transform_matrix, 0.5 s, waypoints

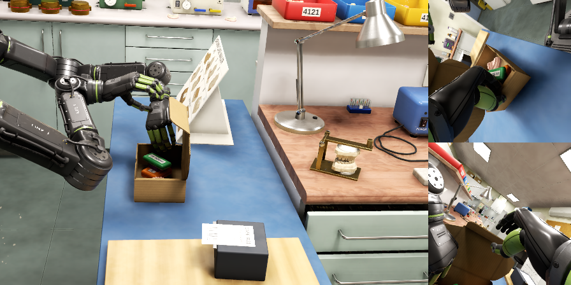R 506 42 244, 81 -14 -57, 57 -10 82, 35, tips 15 22 124, 21 72 126, 4 72 126, -13 72 121, -28 74 109. L 548 127 62, 25 -12 -96, 42 91 0, 3, tips 15 -36 124, 19 -56 125, 3 -53 125, -12 -50 121, -28 -52 110. Base. Camera 240 -1293 778, 29 86 -43, 96 -28 8
right matrix: 0.172 0.565 0.807 0.506 0.985 -0.101 -0.140 0.042 0.002 0.819 -0.574 0.244; gripper: 0.035; thumb: 0.015 0.022 0.124; index: 0.021 0.072 0.126; middle: 0.004 0.072 0.126; ring: -0.013 0.072 0.121; little: -0.028 0.074 0.109
left matrix: -0.873 0.419 0.249 0.548 0.403 0.908 -0.115 0.127 -0.274 0.000 -0.962 0.062; gripper: 0.003; thumb: 0.015 -0.036 0.124; index: 0.019 -0.056 0.125; middle: 0.003 -0.053 0.125; ring: -0.012 -0.050 0.121; little: -0.028 -0.052 0.110
base: 0.000 0.000 0.000

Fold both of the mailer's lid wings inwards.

right matrix: 0.179 0.570 0.802 0.500 0.979 -0.186 -0.087 0.024 0.100 0.800 -0.591 0.241; gripper: 0.038; thumb: 0.015 0.020 0.124; index: 0.021 0.073 0.126; middle: 0.004 0.074 0.126; ring: -0.013 0.075 0.121; little: -0.028 0.077 0.109
left matrix: -0.874 0.416 0.249 0.548 0.400 0.909 -0.114 0.127 -0.274 0.000 -0.962 0.061; gripper: 0.011; thumb: 0.015 -0.031 0.124; index: 0.018 -0.061 0.125; middle: 0.003 -0.058 0.125; ring: -0.013 -0.054 0.122; little: -0.028 -0.057 0.110
